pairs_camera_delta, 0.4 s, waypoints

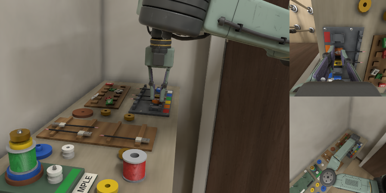R 40 -7 781, -5 95 31, -99 -9 13, 17. Base. Camera 276, 4 -95 -30

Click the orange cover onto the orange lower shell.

position x=-1 y=+13 z=+4 rotation rx=+0.0 ry=+0.0 rz=-0.1 | base forward=+0 left=+0 turn_left=+0.0
